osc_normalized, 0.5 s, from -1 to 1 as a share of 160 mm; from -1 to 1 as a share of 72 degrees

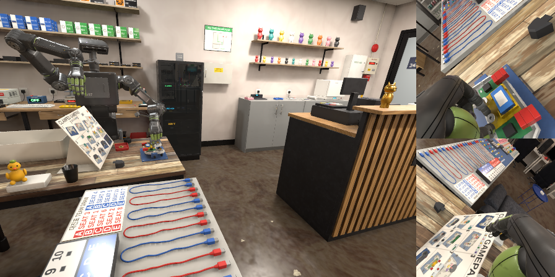R 424 -44 1106, 0 0 -100, 100 0 0, 96, tips 15 -12 123, 21 106 124, 4 106 125, -13 107 122, -28 104 102. L 564 313 804, -1 0 -100, -99 10 1, 3, tips 12 -34 123, 16 -60 124, 7 -44 68, -10 -41 60, -21 -40 54. Base. Camera 1747 138 1244, -86 40 -32, 41 91 4

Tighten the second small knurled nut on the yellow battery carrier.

[0.001, -0.002, 0.000, 0.000, 0.000, 0.000, -1.00, 0.000, 0.000, 0.000, 0.000, 0.000, 0.000, 0.000, 0.000, 0.000, 0.000, 0.000, 0.000, 0.000, 0.000, 0.000, -0.002, -0.026, -0.001, 0.000, -0.004, 0.074, 1.00, 0.032, -0.140, -0.056, 0.017, 0.112, -0.046, -0.004, 0.002, 0.002, 0.001, 0.005, 0.003, -0.002, 0.002, 0.012, 0.000, 0.000, 0.000]
